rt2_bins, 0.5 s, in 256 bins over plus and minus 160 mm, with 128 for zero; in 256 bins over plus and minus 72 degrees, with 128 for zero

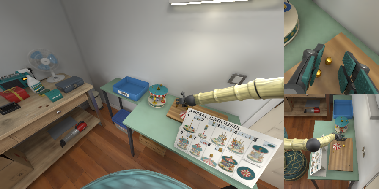R 892 -148 80, 69 19 -70, 27 -96 1, 38. Camera 134 23 711, 76 21 -62, 27 -96 0

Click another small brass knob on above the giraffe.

0 136 132 120 128 128 128 168
